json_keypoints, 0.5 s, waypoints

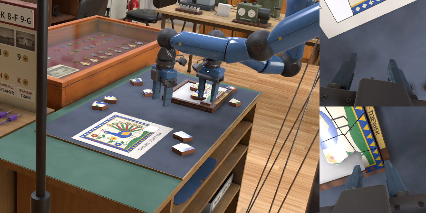R 365 -222 60, 0 0 -100, -68 73 0, 44. L 564 -142 76, 0 0 -100, 33 -94 0, 61. Base. Camera 966 1403 687, -23 -90 -37, -97 21 10
{"right": {"points": [364.9, -221.7, 179.5, 387.0, -245.2, 59.6, 343.3, -198.3, 59.5]}, "left": {"points": [564.9, -142.0, 196.0, 578.0, -180.3, 76.0, 550.9, -104.1, 76.0]}, "base": [0.0, 0.0, 0.000]}

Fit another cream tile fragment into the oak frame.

{"right": {"points": [433.7, -301.4, 195.4, 472.0, -320.7, 75.6, 396.0, -282.1, 75.3]}, "left": {"points": [565.0, -142.0, 195.9, 578.1, -180.3, 75.9, 551.0, -104.1, 75.9]}, "base": [0.1, 0.0, 0.001]}
